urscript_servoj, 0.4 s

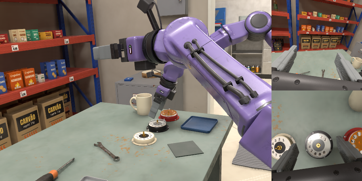R joints 127 7 30 74 124 46 17, 674 -110 79, 40 7 -91, 16 -99 0, 94. L joints 151 88 57 127 49 45 29, 551 303 381, 97 -24 -10, -24 -97 -5, 94. Torso joints 636. Camera 169 807 444, 53 -81 -25, -84 -53 -6
servoj([2.2127, 0.1197, 0.5238, 1.2923, 2.1576, 0.8115, 0.2950]) # right
rq_move(1) # right
servoj([2.6312, 1.5441, 1.0029, 2.2119, 0.8637, 0.7804, 0.5113]) # left
rq_move(0) # left
set_torso([0.636])

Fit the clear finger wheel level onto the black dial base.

servoj([2.3734, 0.1574, 0.5368, 1.3759, 2.1859, 0.9147, 0.2401]) # right
servoj([2.6297, 1.5443, 1.0016, 2.2121, 0.8615, 0.7790, 0.5130]) # left
